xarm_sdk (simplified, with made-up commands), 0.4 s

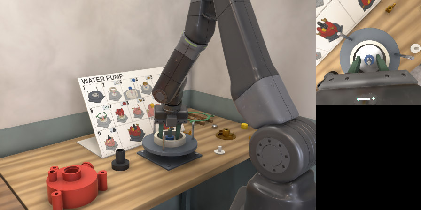R 456 -268 75, 16 -26 -95, -86 -51 0, 46. Base. Camera 37 651 484, 43 -86 -28, -89 -45 1
arm.set_servo_cartesian([455.9, -268.5, 74.6, -179.8, -18.0, -59.5])
arm.set_gripper_position(357)
base.move(0.0, 0.0, 0.0)

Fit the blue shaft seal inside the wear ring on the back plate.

arm.set_servo_cartesian([453.3, -273.2, 104.8, -179.8, -18.4, -60.1])
arm.set_gripper_position(363)
base.move(-0.1, -0.1, 0.0)
